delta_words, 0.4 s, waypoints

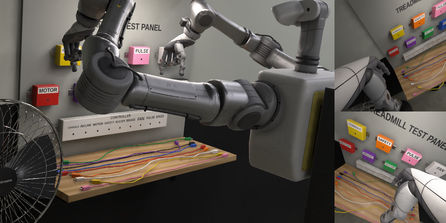R 36 224 1757, -5 97 -22, -66 14 74, 57, tips 10 1 134, 16 101 135, 7 47 80, -11 44 71. L -223 193 1387, 16 99 5, 73 -8 -68, 54, tips 11 -1 134, 17 -97 135, 6 -47 80, -10 -43 72. Base. Camera 588, 2 21 98, 100 -10 0

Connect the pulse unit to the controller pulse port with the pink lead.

R right 16 down 38 near 4 tipnear 29 cw 9 tipleft 6 close 23t503516500i500483500m500500499r500500500 L right 17 down 20 away 27 tipaway 4 ccw 8 tipright 20 close 23t503484500i500517500m500500500r500500500 B500500500
